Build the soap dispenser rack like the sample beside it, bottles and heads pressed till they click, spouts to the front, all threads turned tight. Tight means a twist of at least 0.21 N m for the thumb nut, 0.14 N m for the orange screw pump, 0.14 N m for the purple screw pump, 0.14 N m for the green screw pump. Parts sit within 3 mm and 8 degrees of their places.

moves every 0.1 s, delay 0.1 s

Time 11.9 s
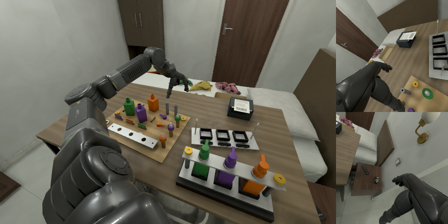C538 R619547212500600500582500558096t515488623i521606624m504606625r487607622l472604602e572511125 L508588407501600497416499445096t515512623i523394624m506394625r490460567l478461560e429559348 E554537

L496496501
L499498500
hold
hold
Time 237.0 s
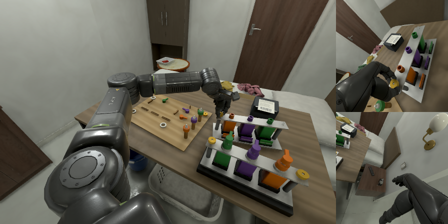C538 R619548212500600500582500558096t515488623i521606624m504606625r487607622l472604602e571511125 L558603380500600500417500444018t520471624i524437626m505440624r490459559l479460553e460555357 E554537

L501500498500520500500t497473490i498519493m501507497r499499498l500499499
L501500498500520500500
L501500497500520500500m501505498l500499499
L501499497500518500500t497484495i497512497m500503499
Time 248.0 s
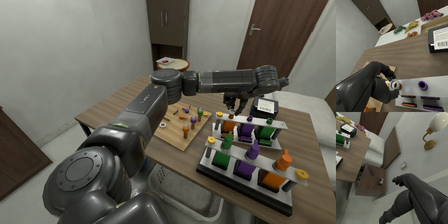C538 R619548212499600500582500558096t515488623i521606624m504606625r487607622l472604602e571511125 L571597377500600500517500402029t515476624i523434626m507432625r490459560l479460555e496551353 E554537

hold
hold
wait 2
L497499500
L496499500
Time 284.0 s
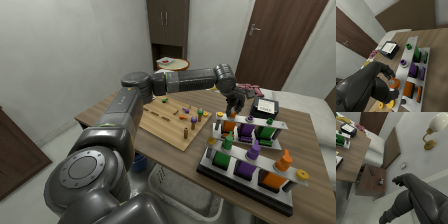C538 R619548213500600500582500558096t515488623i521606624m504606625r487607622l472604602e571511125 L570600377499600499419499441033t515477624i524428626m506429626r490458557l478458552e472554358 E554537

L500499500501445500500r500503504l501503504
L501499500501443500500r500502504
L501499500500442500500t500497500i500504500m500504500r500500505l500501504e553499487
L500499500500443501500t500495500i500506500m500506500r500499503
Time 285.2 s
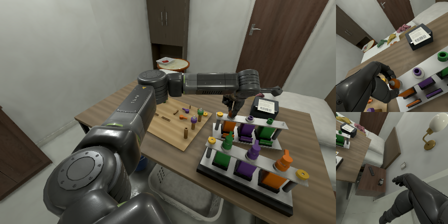C538 R619548212500600500582500558096t515488623i521606624m504606625r487607622l472604602e571511125 L571599376499600500465500406026t516474624i524433625m506434625r490459563l479460558e483553357 E554537

L499500500499552499500t498494499r500500497l500500498e471502502
L499500500499549499500
L499499500500547499500r500499497l500499498
L499500500500545500500
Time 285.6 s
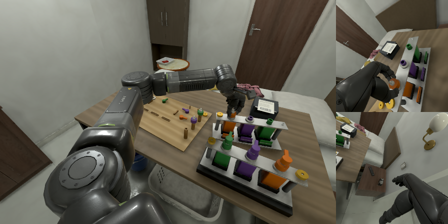C538 R619548213500600500582500558096t515488623i521606624m504606625r487607622l472604602e571512125 L571600376499600500411500454026t515474624i524433625m506433626r490460560l479460555e471554358 E554537

L499500500499545500500
L499499500499545500500m500505498r500499499l500500498
L499500500499548500500
L499500500499550500500t499495499l500500499
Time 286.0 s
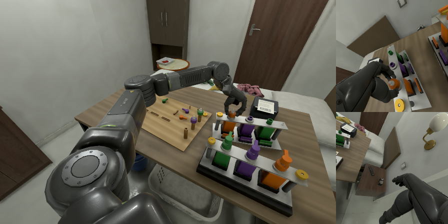C538 R619548213500600500582500558096t515488623i521606624m504606625r487607622l472604602e571512125 L571600377499600501401499515026t515474624i524433625m506433626r490458558l478459553e475558358 E554537

L499499500499524499500t499498500i500502500m500502500l500500501
L499499500500483500500t500501500i500499500m500499500r500501500e482496503
L498499500501458500500i500498500
L497499499500453499500t501501500i500498500m500498500
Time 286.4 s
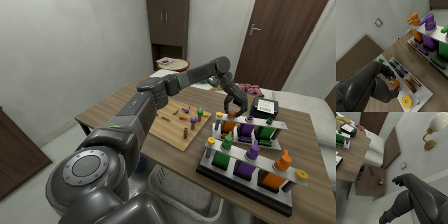C538 R619548213499600500582501558096t515488623i521606624m504606625r487607622l472604602e571512125 L570600377499600500410499543027t514475625i524433626m506433626r490458558l478459553e481558357 E554537

L499499500500454499500t501502500i500498500m500498500
L500499500500455500500t500502500i500498500
L501499500500456500500
L501499499500455499500
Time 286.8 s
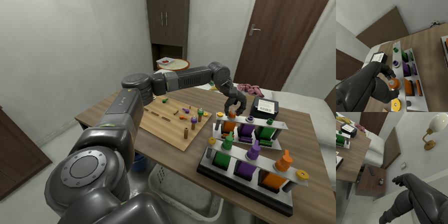C538 R619548213500600500582500558096t515488623i521606624m504606625r487607622l472604602e572512125 L570600377499600500402499480032t515476624i524429626m506430626r490459558l478459553e471556358 E554537

L500499499500452500500m500499500r500500501l500500501
L500499499500449500500r500500502l501502503
L501499500501446500500
L501499500501445500500r500500502l501501502e543497494
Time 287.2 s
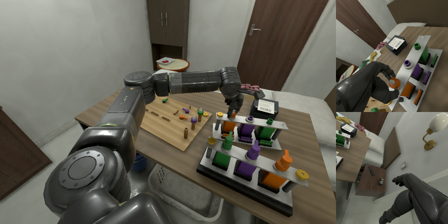C538 R619548213500600500582500558096t515488623i521606624m504606625r487607622l472604602e571512125 L570600376500600499436499423033t515477624i524429626m506429626r490459559l478460554e475554358 E554537

L501499501500443500500r500500502l500500502
L500499500500443501500t500495500i499506500m500506499r500501506l500500504
L500499499500444501500e554500482
L499500499500460501500t500499500i500506500m500506500e538492486
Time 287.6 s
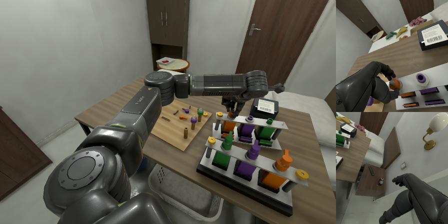C538 R619548213500600500582500558096t515488623i521606624m504606625r487607622l472604602e571511125 L570600377501600500509500400032t515477625i524430626m506430626r490459563l478461558e493554354 E554537

L499500500500500501500t501501500i500502500m500502500
L498500500499536500500t501494499i499504499m500502499l501500499e469493512
L498500499499554500500t501490498i499504498m500503498r500500497l501500497
L498499499499556500500
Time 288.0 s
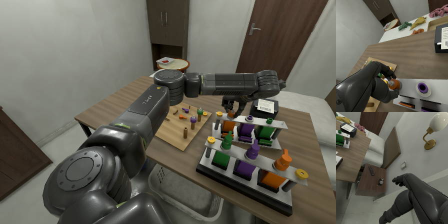C538 R619548213499600500582500558096t515488623i521606624m504606625r487607622l472604602e571511126 L570600377500600500518500402027t515476625i524434626m506434626r490460566l479461560e495551353 E554537

L498499500500556500500t499491498i500505499m500504499r500500497l501500497
L499499500500556499500r500500497l500500498
L499499500499554499500i499506499l500500498
L499499500499551499500r500500497l500500498
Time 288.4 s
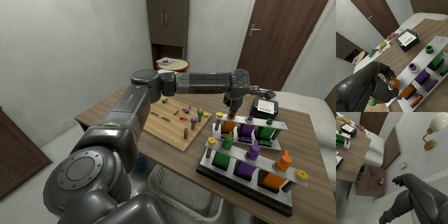C538 R619548213499600500582500558096t515488623i521606624m504606625r487607622l472604602e571512125 L571600377499600500443500418026t516474624i524433626m506433625r491460562l479461556e477553358 E554537

L499499500500547499500
L499499500500545499500t499493498r499499498l500499498
L499499500499544500500
L499499500499544500500
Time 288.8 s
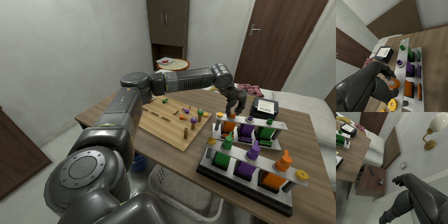C538 R619548213500600500582500558096t515488623i521606624m504606625r487607622l472604602e571512125 L571600377499600500404500472026t515473624i524433626m506433626r490460559l479461554e470555358 E554537

L499499500499545500500t499495499i499505499m500504499r500499499
L499499500499549499500t500498500i500502500m500501500r501500500e534504496
L499499500499550499500t500501500i500499500m500499500
L499499499499535499500t500501500i500499500m500499500r500501501
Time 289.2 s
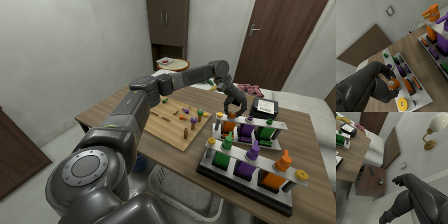C538 R619548213500600500582500558096t515488623i521606624m504606625r487607622l472604602e571512125 L571600377499600500406499535026t515474624i524433626m506433626r490459558l479460553e479558357 E554537

Lt500502500i500498500m500498500
L499499499500503500500t500502500i500497500m500497500
Lt500503500
Lt500501500i500498500r500500502l500500502
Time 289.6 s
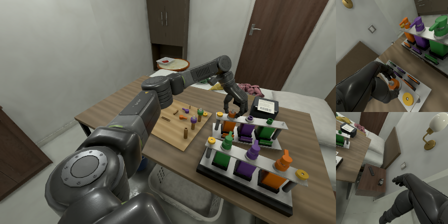C538 R619548212500600500582500558096t515488623i521606624m504606625r487607622l472604602e571511125 L570600376500600499422501562031t515476624i524430626m506430626r490460559l479460553e488558355 E554537

L500499501501490500500i500499499l500500503
L500499501501470501500i500500499r500500502l500501503
L498499500500456500500m501500499r500500502l500500502
L498499499500453499500r500500502l500500502e460492505
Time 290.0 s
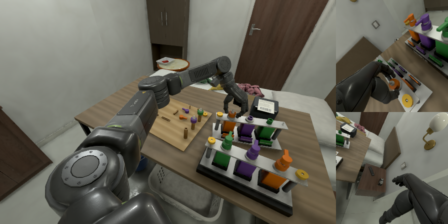C538 R619548212499600500582500558096t515488623i521606624m504606625r487607622l472604602e571511125 L570600377499600500412499547034t515477624i524429625m506429626r490460561l478460555e483558356 E554537

L499499499500454499500r500500502
L500498499500455499500r500500502l500500502
L501499499499456500500r500500502
L501499499499456500500r500500502
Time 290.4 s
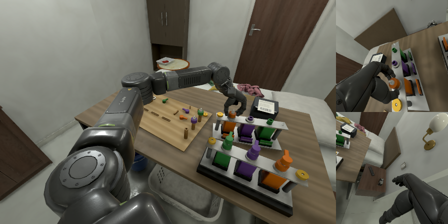C538 R619548213500600500582500558096t515488623i521606624m504606625r487607622l472604602e572512125 L571600377500600500401500484033t515477624i524429625m507429625r490460564l478460558e471555358 E554537

L501499500500453500500l501500501
L500499500501450500500l501501501
L500499501501446500500
L500499500500444500500
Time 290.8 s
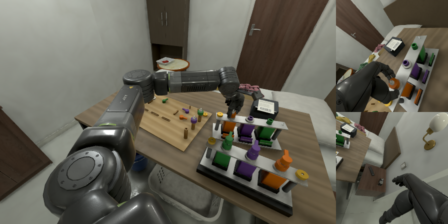C538 R619548213500600500582500558096t515488623i521606624m504606625r487607622l472604602e571512125 L570600376500600500431500428033t515477624i524429625m507429625r490460566l479461559e474553358 E554537

L500499501500443500500
L500499500500443501500t500497500i500502500m500502500e550498488
L500500500500443501500t500495500i500504500m500505500
L500499499500450501500i500504500
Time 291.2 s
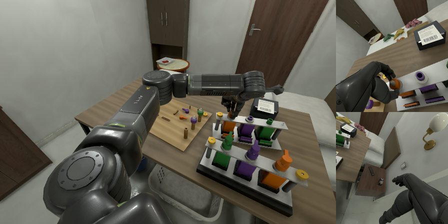C538 R619548212500600500582500558096t515488623i521606624m504606625r487607622l472604602e571511125 L570600377501600500502500400032t515476624i524429625m507429625r490460566l479461559e491552355 E554537

L499499499500488501500t500501500i500504500m500505500
L498500500499528501500t500501500i500504500m499500500e475497509
L497501501499551500500t501496499i499501500m500502499
L498500500499555500500t501491499i499502500m500503499r500499498l500499498
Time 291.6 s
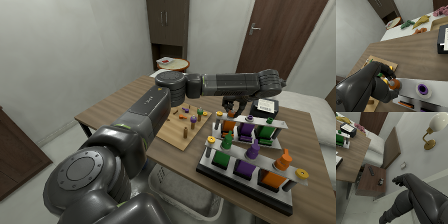C538 R619548212499600500582500558096t515488623i521606624m504606625r487607622l472604602e570511126 L570599377500600500523500403028t515476625i524433625m506433626r490460566l479461559e496552353 E554537

L498500499500556500500t500491498i499502499r500500497l500500497e451500511
L499500500500556500500i500504499m500503499l501500497
L499500500499554499500m500504499r500500497l501500498
L499500500499551499500i499505499r500500497l500499498e471500502
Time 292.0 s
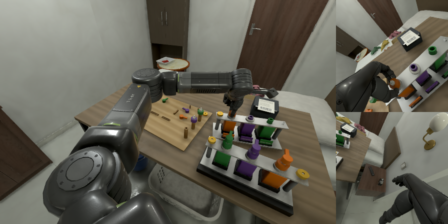C538 R619547212499600500582500558096t515488623i521606624m504606625r487607622l472604602e571511125 L570599376499600500448500414026t516473624i524432626m506433625r490460563l479461557e478552357 E554537

L499500500499547499500l500500498
L499500500500545500500t499494499r500500497l500500498
L500500500500544500500
L500500500499543499500
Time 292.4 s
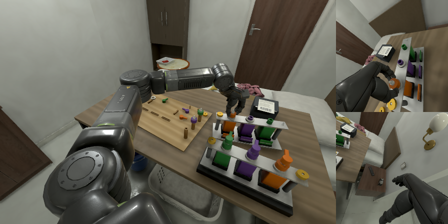C538 R619548212500600500582500558096t515488623i521606624m504606625r487607622l472604602e571511125 L570600376499600500406499467026t516473624i523432626m506433625r491460560l479461554e470553358 E554537

L499500500499543499500r499499499l500499499
L499500500499545500500
L499500500500549500500
L499500499500534500500t499497499i500503499m500503499
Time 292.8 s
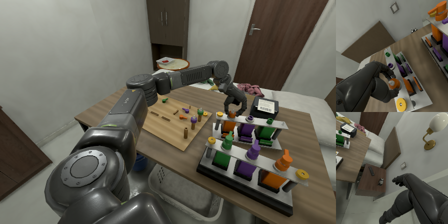C538 R619548212500600500582500558096t515488623i521606624m504606625r487607622l472604602e571511125 L571600377500600500404500527026t515473624i523432626m506433626r490460558l479460553e477557357 E554537

L499500499500496500500t500499500i500501500m500501500
L499499500500463500500t501500500i500499500m500499500
L497499500500452500500t501501500i500497500m500498500e461492505
L498499500500453499500t501502500i500497500m500498500
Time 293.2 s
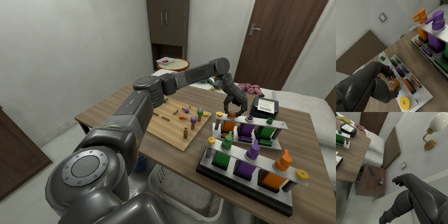C538 R619548212499600500582501558096t515488623i521606624m504606625r487607622l472604602e571511125 L570600377499600500405499532028t514475624i524432626m507432626r490459558l478459553e478558357 E554537

L500499500501455499500m500498500
L501499499501456500500t500502500i499499500
L501498499500456500500
L501498500500453499500
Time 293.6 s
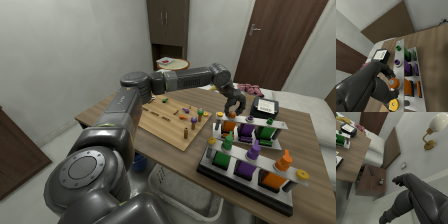C538 R619548212500600500582500558096t515488623i521606624m504606625r487607622l472604602e571511125 L570600377499600500405499469033t515476624i524429626m507429626r490459558l478459553e470554358 E554537

L500499500500450499500r500500502l500501502
L501499500500446500500i501500500r500501504l500501503
L501499500500445500500i501501500l500501504
L501499500500444500500m500501499r500500504l501501504e546498492
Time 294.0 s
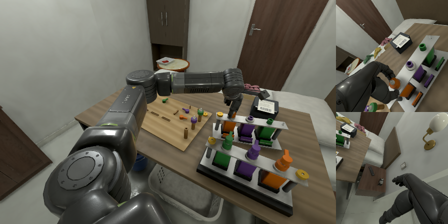C538 R619548213500600500582500558096t515488623i521606624m504606625r487607622l472604602e571511125 L570600377500600499446500416034t515477624i523429626m507428626r490460560l478460555e478553358 E554537

L500499500500443501500t500497500i500503500m500504499r500499505l501500504
L500499500500443501500t500495500i500506500m500506500
L500499499500451501500t500498500i500506500r500500502l500500501
L499500499500487501500t500501500i500506500m500505500e514499494
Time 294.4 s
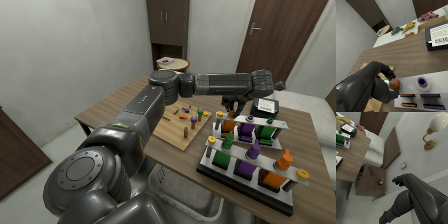C538 R619547212500600500582500558096t515488623i521606624m504606625r487607622l472604602e571511125 L570599377501600500522500402029t515476625i524432626m507432625r490460566l479461559e496553353 E554537

L498500500499528501500t501496499i500502499m500502499
L497500500499551500500t501492498i499504498m500504498r500500498l501500498
L498501499500556500500t500491498r500500497l501500497e452499514
L499500499500556500500i499504499r500500497
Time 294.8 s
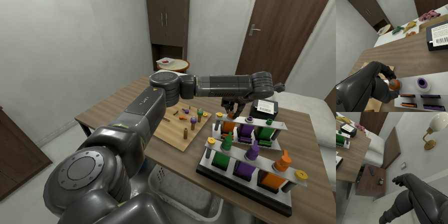C538 R619549213499600500582501558096t515488623i521606624m504606625r487607622l472604602e571512125 L571601377500600500505500400026t516475624i524434625m507434625r490460566l479461559e492554354 E554537

L499500499499555500500r500500497l501500497
L499500500499555500500t498493499r500500497
L499500500499553499500r500500497l500500498e471502503
L498500500500549499500
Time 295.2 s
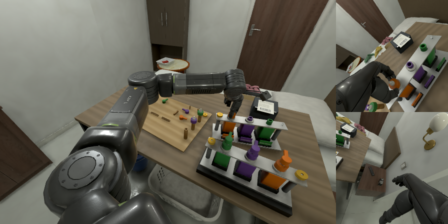C538 R619549213499600500582500558096t515488623i521606624m504606625r487607622l472604602e571512125 L571601377499600500433499426026t516474624i524433625m507433625r490460562l479461555e475554358 E554537

L498500500500545499500r500499498l500499498
L499499500499544500500
L499500500499545500500
L499500500499545500500t499495499r500499499l500499499
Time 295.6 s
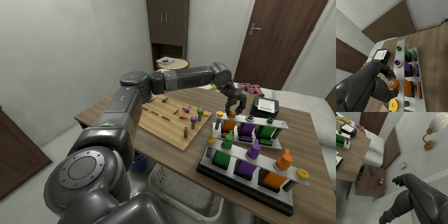C538 R619547212500600500582500558096t515488623i521606624m504606625r487607622l472604602e571511125 L570600376499600501401499483026t515473624i524433626m507433625r490460559l479460553e470555358 E554537

L499500500499547500500t500498500i500502500m500502500
L499500500499551500500t501500500i500499500m500499500r500500501l500500501e546503493
L499499500499540499500t500501500i500499500r500501501l500501501
L499499499499520499500t500502500i500498500m500498500
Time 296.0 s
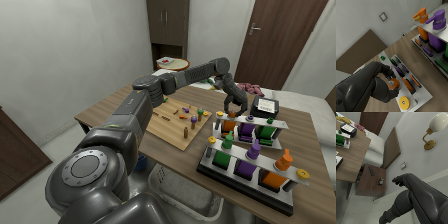C538 R619547212500600500582500558096t515488623i521606624m504606625r487607622l472604602e571511125 L570600377499600500412499547027t515474625i524432626m507432626r490459559l479459553e483558356 E554537

Lt499502500i500498500m500498500
Lt500502500i500498500m500498500
hold
hold
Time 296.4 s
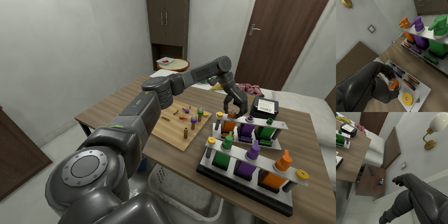C538 R619548212499600500582500558096t515488623i521606624m504606625r487607622l472604602e571511125 L570601376500600499422500562032t515476625i524430626m507429626r491460559l478460553e488558355 E554537

Li500499500
L501499500r500500502l501501502
L501499500l501501504
hold
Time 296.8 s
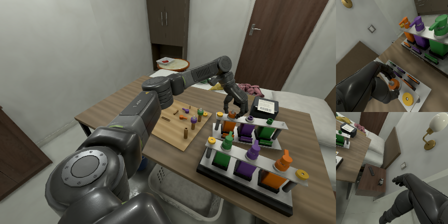C538 R619548212500600500582500558096t515488623i521606624m504606625r487607622l472604602e571511125 L571600376500600499422500562033t515477625i524429626m507429626r491460561l479461555e489558355 E554537

Li500501500r500500502l500500503
hold
Lr500500502l500500502
L499499500500496500500r500500502
L499499500501477500500
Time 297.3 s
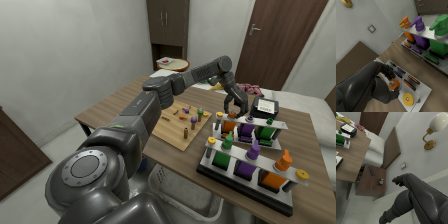C538 R619548212500600500582500558096t515488623i521606624m504606625r487607622l472604602e571511125 L571600376500600499421500562033t515477625i524430626m507429626r491460564l479461559e489558355 E554537

L499499500501459500500r499500502
L498499499500452500500e457493506
L499499499499453499500
L500499499500455499500
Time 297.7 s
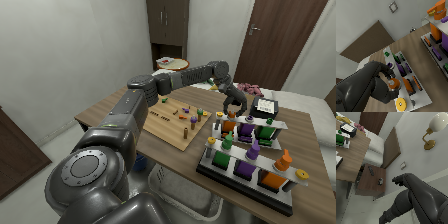C538 R619548213500600500582500558096t515488623i521606624m504606625r487607622l472604602e571512125 L571601377499600500401499512033t515477625i524430626m507429626r490460566l479461559e476557357 E554537

L500500499500456500500
L501499499500456500500
L501499500500453500500
L500499500500451500500
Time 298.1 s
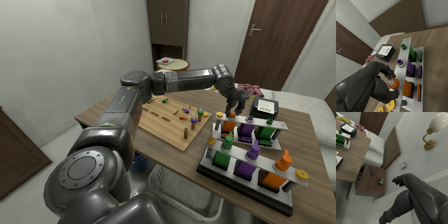C538 R619548213500600500582500558096t515488623i521606624m504606625r487607622l472604602e571511125 L571601376499600500412500452033t515477625i524430626m507429626r490460566l479461559e471554358 E554537

L500499500500448500500
L500499501500445500500
L501499501500443500500e547498492
L500499500500443500500t500498500i500503500m500502500
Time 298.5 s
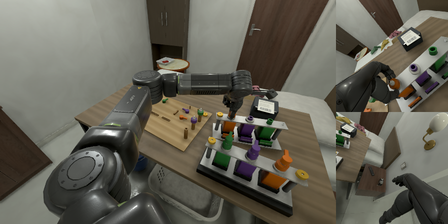C538 R619548213500600500582500558096t515488623i521606624m504606625r487607622l472604602e571511125 L571601377500600499468500405033t515477625i524430626m507429626r490460566l479461559e481553357 E554537

L500499500500443501500t500495500i500506500m500506500
L499500500500444501500t500495500i500507500e553501481
L499500499500475501500t500499500i500507500m500506500
L499500499500518501500t501496499i499502499m500502499
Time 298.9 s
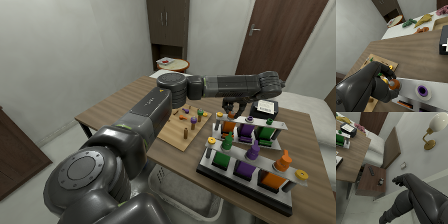C538 R619548213500600500582500558096t515488623i521606624m504606625r487607622l472604602e571512126 L571601377501600500541500409027t514475625i524434626m507432626r490460566l479461559e500554352 E554537

L498500500499547501500t502492498i499504498m499505497r500500498l500500498
L498500499499555500500t501491498r500500497l501500497
L498500499499556500500m500504499e450499512
L499500499500556500500t498492498i499505499m500503499r500500497l501499497
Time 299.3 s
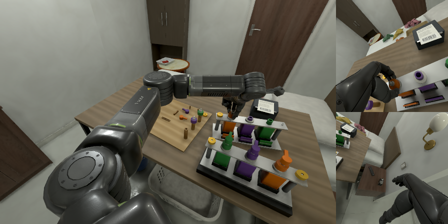C538 R619548213500600500582500558096t515488623i521606624m504606625r487607622l472604602e572512125 L571601377500600500481500402025t516474624i524434626m506433625r490460563l479461557e489554355 E554537

L499499500500555499500r500500497
L499500500499553499500t497493499l500500498
L499500500499550499500r500499497l500500498
L499500501499547499500
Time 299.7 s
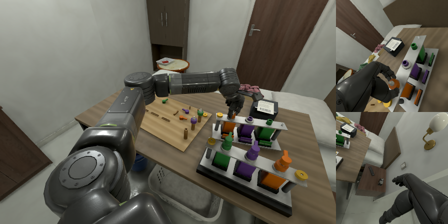C538 R619549213500600500582500558096t515488623i521606624m504606625r487607622l472604602e572512125 L571601377499600500419499442025t517474624i524434626m506433625r490460560l479460555e474555358 E554537

L499500501500544499500e499503501
L499500501500544500500t495494498m501504499r500499499l500499499
L499500501500544500500
L499500501499547500500
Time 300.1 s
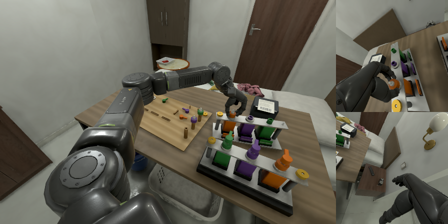C538 R619548212500600500582500558096t515488623i521606624m504606625r487607622l472604602e571511125 L571600376499600501400499494025t517474625i524434626m506433625r490459558l478460553e472555358 E554537

L499500500499552500500e544512493
L499500499499546499500t498496499i500503499m500502499
L499500498499526499500t501500500i500501500m499500500
Lt501501500i500499500m500499500
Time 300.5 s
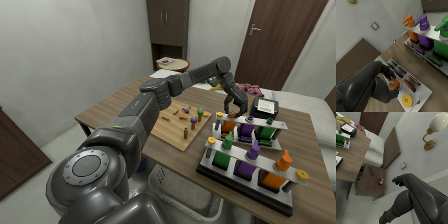C538 R619548212500600500582500558096t515488623i521606624m504606625r487607622l472604602e571511125 L571601376500600499420501560026t515475624i524434626m506434625r490459558l478459553e486560355 E554537

Lt501501500i500498500m500498500
Lt500502500i500497500m501497500
Lt500502500i500497500m500497500
L500499500t500502500i500497500m500497500
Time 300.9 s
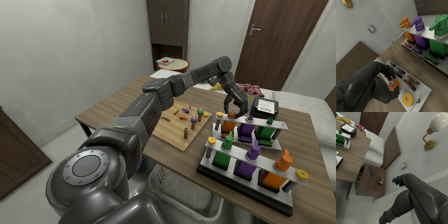C538 R619548213500600500582500558096t515488623i521606624m504606625r487607622l472604602e571511125 L571601376500600499422501562031t516477624i524431626m506431625r490459558l478459553e489560355 E554537

Li500497500r500500502l500500502
Li500498500r500500504l500500503
Lr500501503l500501503
Lr500500502l500500503
